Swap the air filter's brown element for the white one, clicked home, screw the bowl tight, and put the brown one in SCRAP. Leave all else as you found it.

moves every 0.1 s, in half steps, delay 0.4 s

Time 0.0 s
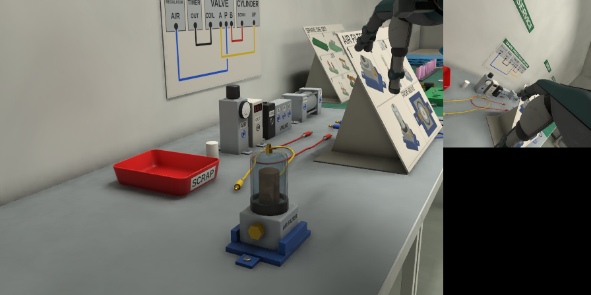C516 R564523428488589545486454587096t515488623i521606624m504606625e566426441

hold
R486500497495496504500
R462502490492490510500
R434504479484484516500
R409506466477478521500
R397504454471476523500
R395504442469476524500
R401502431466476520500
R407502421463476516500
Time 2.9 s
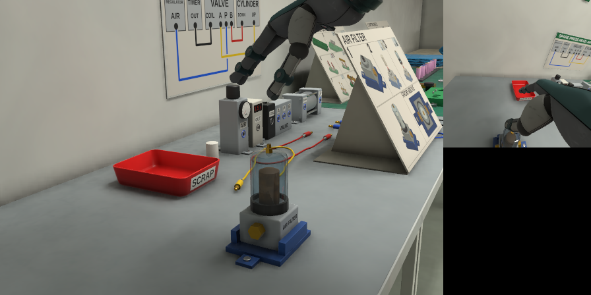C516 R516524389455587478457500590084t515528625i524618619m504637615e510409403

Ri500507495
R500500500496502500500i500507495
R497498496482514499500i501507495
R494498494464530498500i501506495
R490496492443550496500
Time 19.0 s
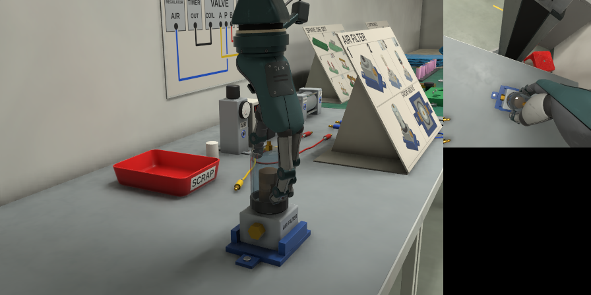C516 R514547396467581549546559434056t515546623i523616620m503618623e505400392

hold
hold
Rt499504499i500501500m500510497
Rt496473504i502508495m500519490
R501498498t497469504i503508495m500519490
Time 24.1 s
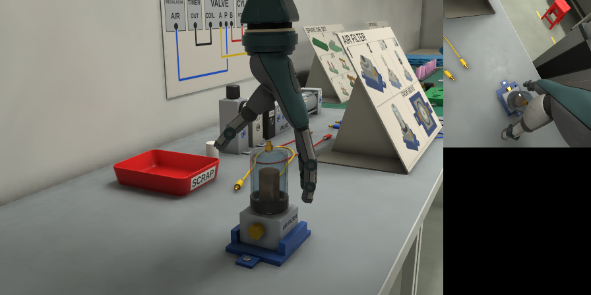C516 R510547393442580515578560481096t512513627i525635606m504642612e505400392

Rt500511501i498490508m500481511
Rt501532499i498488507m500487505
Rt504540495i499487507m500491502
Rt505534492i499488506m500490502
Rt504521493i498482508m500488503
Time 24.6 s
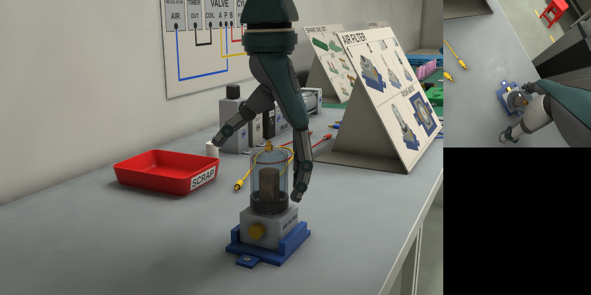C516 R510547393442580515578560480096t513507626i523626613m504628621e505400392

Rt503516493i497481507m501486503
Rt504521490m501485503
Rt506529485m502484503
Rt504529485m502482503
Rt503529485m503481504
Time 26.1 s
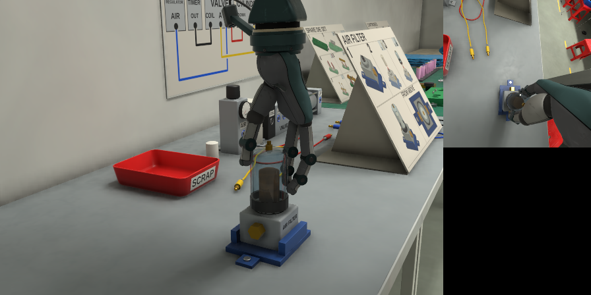C516 R511547389446581477575559529056t517544624i522615620m503616624e506401394

R514498499501378503500
R515498502501376503500
R516498504500378500500
R514498508500378500500
R512498511499378497500
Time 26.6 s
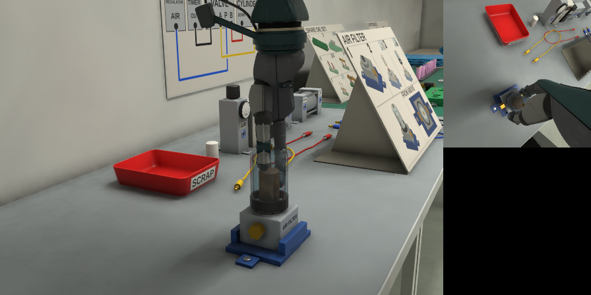C516 R516547385493580440510560579057t517543624i521614621m503615624e508400399

R510498515499378497500
R509498517499380497500
R505498519499380497500
R501498519499380497500
R499498518499378497500
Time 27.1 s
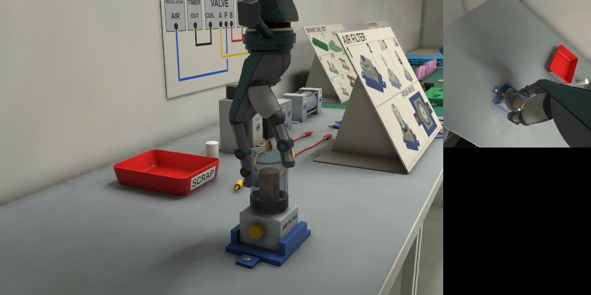C516 R522547387549580466434560546056t518542625i522613621m503614625e509400400

R496498519499378497500
R493498517499380497500
R489498515499380497500
R489498512499380497500
R485498510499380497500
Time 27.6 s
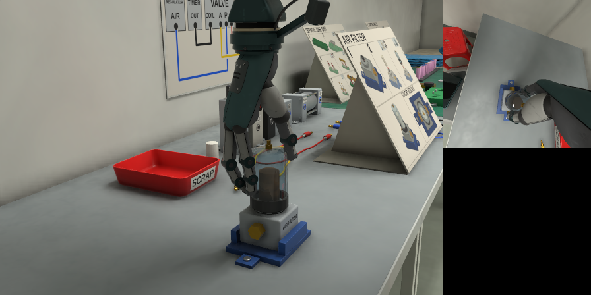C516 R522547393553580528428559464056t519543625i523614621m504614625e507400396

R485498506499380497500
R485498503500380500500
R485498498500380500500
R486498497500386500500i498480507m502495500
R489498496499404502500t500530484m503493500
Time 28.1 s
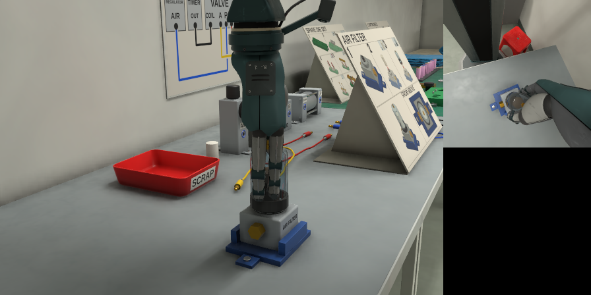C516 R517547397502580560497560420056t519544624i522614620m503615625e505399392

R493498496501430503500t500530484
R496498495501462503500t500530484m504487502
R498498499501486503500m504483503
R498498499i497480507m504480504
hold
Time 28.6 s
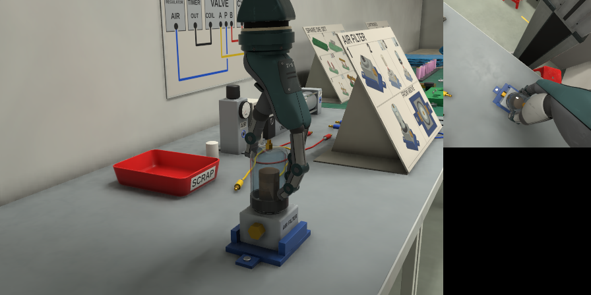C516 R513547395453581536564559451056t516545624i522615620m503616623e505400391

Rt504529485m500495502
Rt504519492i497487505m500497501
Rt501488503i497499500m500502497
Rt500447499i498510492m500506493
Rt503427488i498514489m500512487
Rt500435482i499513489m500511489
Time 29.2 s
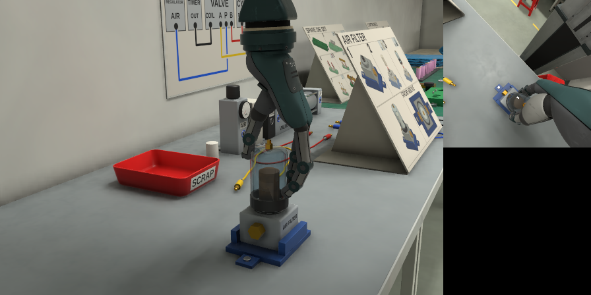C516 R512547394450581530570559458056t514545624i523614620m504617623e505400392

Rt498462482i500508492m500508492
Rt499485488
hold
R505500498500502500500t501501501i500492506m500494505
R523500488501512503500t500511509i500487510m500488510
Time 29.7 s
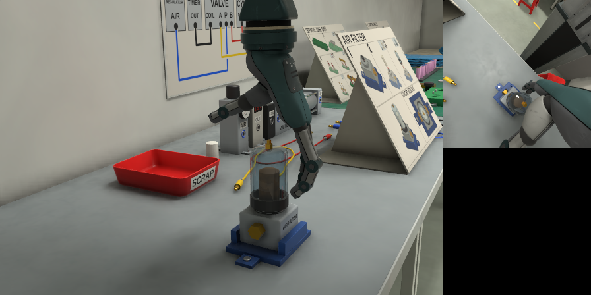C516 R512546394449580531569560459096t516473615i521628610m504628610e505400391

R539502476502526505500i500487510m500488510
R532502476504554514500t500510508i500488509m500488509
R513502484502582524500t500507504i500488508m500487508
R500502488499600531500i500486507m500487506
R495500493491608536500t500504501i500484504m500487503
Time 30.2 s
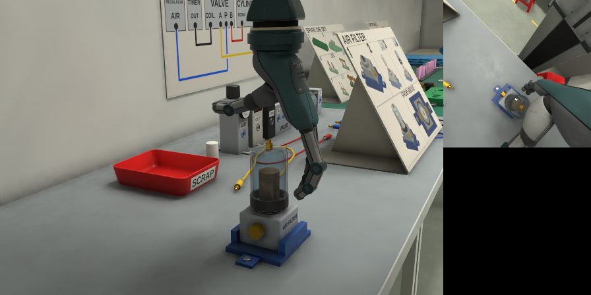C516 R515546393450579534565561455096t515470612i521621615m504622615e505400391

R494500494485610540500t500505503i500488502m500488501
R493500496479608541500t500508504i500489500m500487500
R492498498475606541500t500508504i500501500m500494500
R494496499470606541500t500511503m500494500
R495498502465606538500t500510502
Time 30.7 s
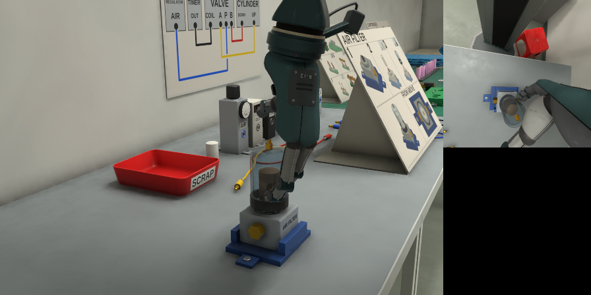C516 R518546391473571565499568426096t515481619i521599626m504603625e502405386

R495498504461604538500t500508501
R495498504459602537500t500507501
R499498506456602537500
R501500507455600536500t500510501i500493501m500497500
R504500509454600538500t500503500i500496500m500500501
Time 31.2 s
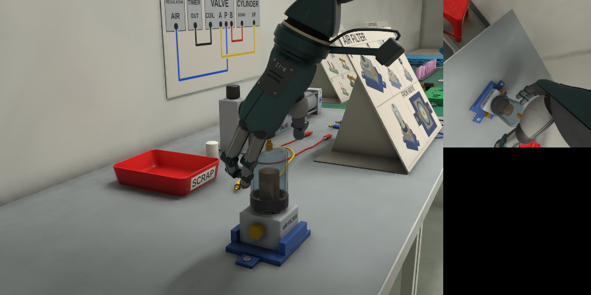C516 R518547391507583555418536456086t515495624i521599625m504592625e503409389

R506500510453598543500i500496500
R507502508451596546500i500498499m500502500
R509504505451592551500t500507500i500497500m500497499
R510506506453586552500t501519500i500490501m500493499
R510506506461570545500t500499500i500499500m500501500
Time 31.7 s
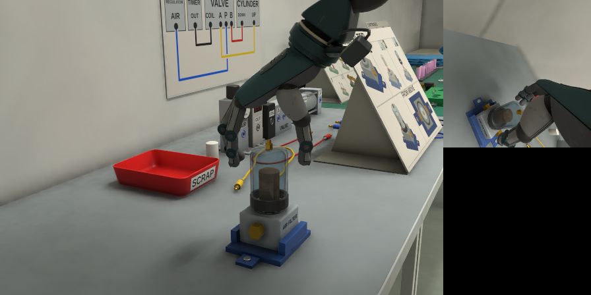C516 R518547391506599508406503534074t515503625i521594626m504591625e507414398

R507506504472548535500i500502499
R503504502485526519500i500505499
R502502501493510508500
hold
hold
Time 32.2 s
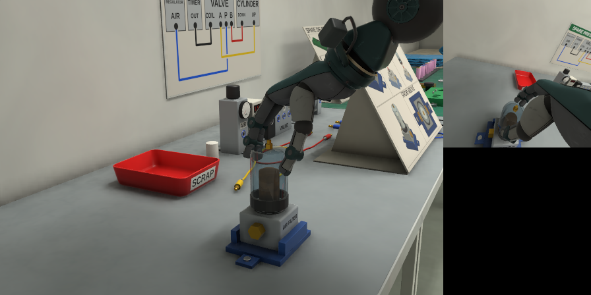C516 R518547391460590481454498589063t516510625i521588626m504589625e512428404

Rt500503500i500494500m500495500
hold
Rt500504500m500495500
Rt500503500i500495500m500495500
Rt500503500i500495500m500495500
Rt500503500i500495500m500495500
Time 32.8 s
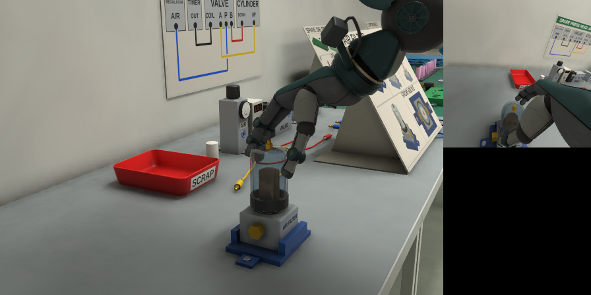C516 R518548391454586480461500592073t515503625i521590625m504591625e513432404

Rt500504500i500495500m500495500
Ri500495500m500495500
Rt500504500i500495500m500495500
Rt500504500i500495500m500495500
Rt500504500i501500500m500495500
